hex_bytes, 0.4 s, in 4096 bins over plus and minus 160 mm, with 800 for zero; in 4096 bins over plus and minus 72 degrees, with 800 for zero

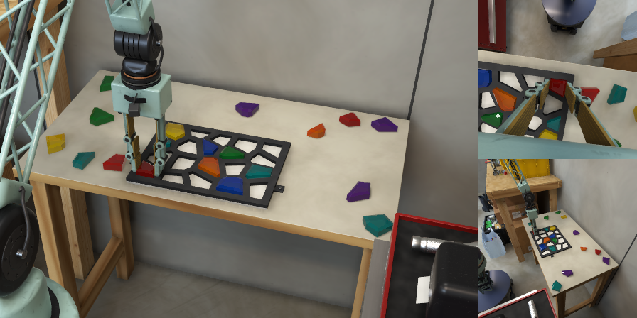R -203 1042 1365, 0 100 0, -96 0 27, 45. Camera 1935, 1 60 80, 100 -2 0

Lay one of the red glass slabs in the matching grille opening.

7FC804817800800800A8D
